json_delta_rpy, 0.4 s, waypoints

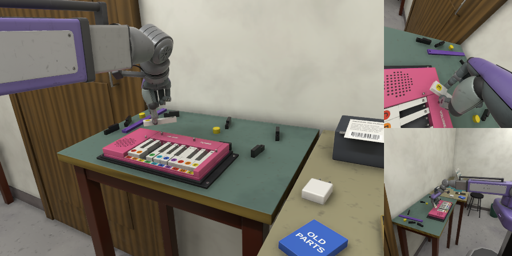R 673 -13 945, 0 -1 -100, 79 61 -1, 1, tips 15 33 122, 16 64 122, 7 34 78, -8 29 70, -17 31 63. Base. Camera 31 -453 1214, 83 42 -37, 43 -90 -7

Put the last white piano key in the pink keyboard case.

{"arm": {"position": {"x": -67.1, "y": -28.9, "z": -10.1}, "rotation": {"roll": 0.5, "pitch": 0.4, "yaw": 34.8}, "grip": 0.00, "thumb": {"thumb_x": 0.2, "thumb_y": 4.1, "thumb_z": -1.6}, "index": {"index_x": -0.1, "index_y": -3.7, "index_z": -0.7}, "middle": {"middle_x": 0.0, "middle_y": -0.1, "middle_z": -0.3}, "ring": {"ring_x": -0.4, "ring_y": -0.4, "ring_z": -0.7}, "little": {"little_x": 0.7, "little_y": 0.1, "little_z": 0.6}}}
